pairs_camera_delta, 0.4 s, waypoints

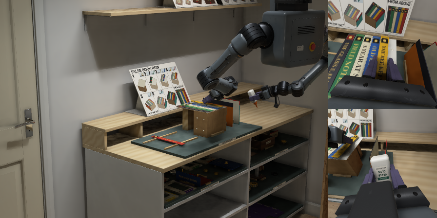R 545 -72 3188, -76 23 61, 52 -36 78, 43. L 259 -50 3161, -62 48 63, 66 -12 74, 30. Base. Camera 911, 0 -97 -24

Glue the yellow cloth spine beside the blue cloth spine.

R: position x=-1 y=+0 z=+0 grip=-4 | L: position x=+0 y=+2 z=+2 rotation rx=+0.1 ry=+0.1 rz=+0.0 grip=-3 | base forward=+0 left=+0 turn_left=+0.0
